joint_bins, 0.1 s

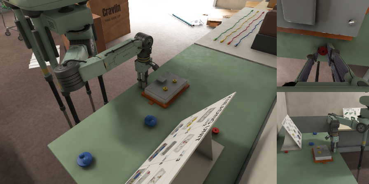R joints 45 97 -80 131 102 -93 -100, 559 129 20, 0 0 -100, 11 -99 0, 25. Torso joints 620. Base. Camera 1060 -445 622, -52 54 -66, 74 67 -3

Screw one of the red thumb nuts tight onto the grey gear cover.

128 131 130 127 131 128 127 37 128 128 128 128
